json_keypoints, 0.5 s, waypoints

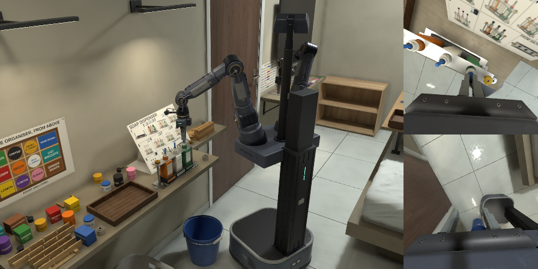R 401 -440 196, 0 0 -100, -100 -4 0, 55. L 174 553 196, -1 0 -100, 68 -73 -1, 6. Base. Camera -1305 1409 982, 76 -50 -41, -56 -83 -2
{"right": {"points": [401.2, -440.3, 316.3, 438.9, -438.2, 196.4, 363.9, -441.4, 196.2]}, "left": {"points": [174.4, 552.8, 315.6, 182.7, 543.6, 195.5, 164.7, 562.9, 195.7]}, "base": [0.0, 0.0, 0.000]}

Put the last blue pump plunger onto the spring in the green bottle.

{"right": {"points": [401.2, -440.2, 316.5, 438.9, -438.1, 196.5, 363.8, -441.3, 196.4]}, "left": {"points": [174.8, 552.1, 309.0, 181.1, 545.2, 188.9, 167.2, 560.1, 189.0]}, "base": [0.1, 0.0, 0.000]}
